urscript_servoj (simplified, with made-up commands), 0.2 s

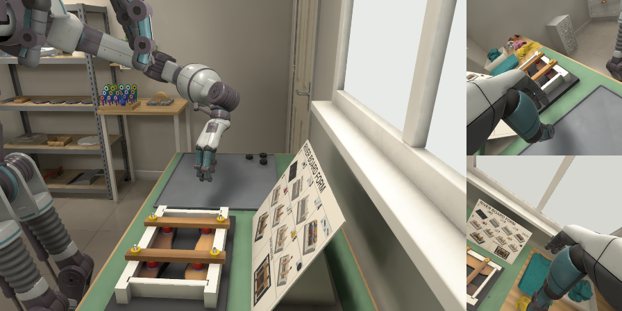R joints 74 94 -43 125 -96 75 -146, 497 -461 533, 0 0 -100, 100 0 0, 119, tips 21 -14 152, 30 130 154, 6 130 155. L joints 67 46 -77 100 98 -61 -59, 568 96 127, 0 0 -100, 20 98 0, 45, tips 21 -25 153, 33 -90 155, 9 -90 154. Torso joints 560. Base. Camera 699 -873 561, -5 93 -36, 100 5 -1
right: servoj([1.2874, 1.6423, -0.7525, 2.1896, -1.6752, 1.3165, -2.5497])
right: rq_move(0)
right: set_thumb([0.021, -0.014, 0.152])
right: set_index([0.030, 0.130, 0.154])
right: set_middle([0.006, 0.130, 0.155])
left: servoj([1.1706, 0.8047, -1.3388, 1.7409, 1.7179, -1.0690, -1.0305])
left: rq_move(159)
left: set_thumb([0.021, -0.025, 0.153])
left: set_index([0.033, -0.090, 0.155])
left: set_middle([0.009, -0.090, 0.154])
set_torso([0.560])
set_base([0.000, 0.000, 0.0000])

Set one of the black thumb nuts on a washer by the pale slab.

right: servoj([1.2873, 1.6412, -0.7521, 2.1888, -1.6757, 1.3183, -2.5500])
left: servoj([1.1612, 0.8439, -1.3107, 1.6727, 1.7526, -1.0722, -1.0798])
left: rq_move(163)
left: set_thumb([0.021, -0.027, 0.153])
left: set_index([0.034, -0.090, 0.155])
left: set_middle([0.009, -0.089, 0.154])
set_base([0.000, 0.000, -0.0001])
